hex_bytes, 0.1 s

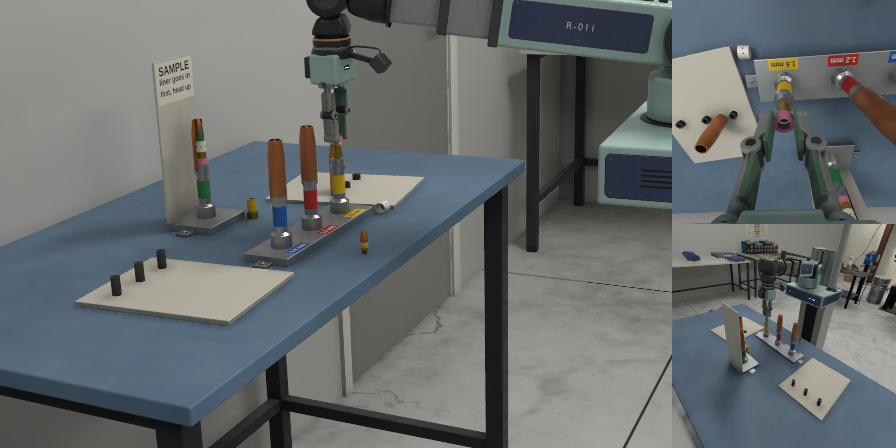R -18 391 1807, 0 100 0, -48 0 -87, 20. Camera 1388, -1 29 96, 100 5 0

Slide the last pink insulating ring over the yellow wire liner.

80180081F800800800E3F
